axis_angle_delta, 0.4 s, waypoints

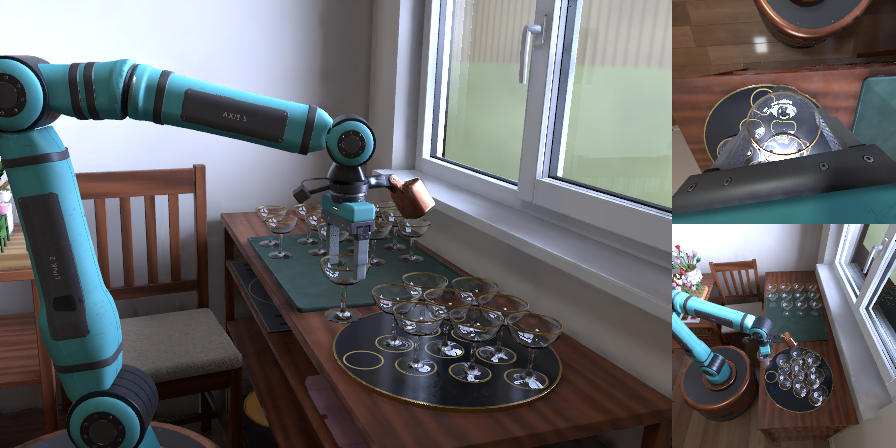R 465 136 934, 0 0 -100, -71 71 1, 86. Base. Camera 743 -934 1295, -26 93 -25, 96 28 3

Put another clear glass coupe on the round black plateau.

position: 4.5 -3.3 -3.8; rotation: -0.17 -0.08 -0.98 2.5; gripper: 8.2
base: 0.0 0.0 0.0
